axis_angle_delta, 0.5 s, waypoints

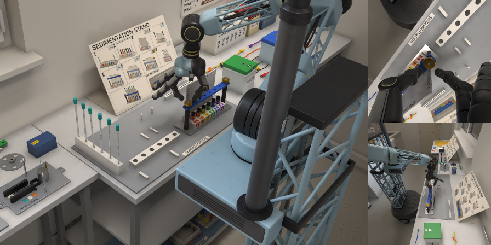R 501 -216 938, -1 1 -100, 77 64 0, 28, tips 0 -29 176, 30 122 160, 0 22 177, -30 125 157. Camera -420 969 1952, 49 -63 -60, -76 -65 6

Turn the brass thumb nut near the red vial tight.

position: -1.2 2.4 0.0; rotation: -0.89 -0.44 0.11 0.2; gripper: 3.3; thumb: 0.0 0.0 0.0; index: 0.0 0.4 -0.4; middle: 0.0 0.4 0.1; ring: 0.0 0.0 0.0
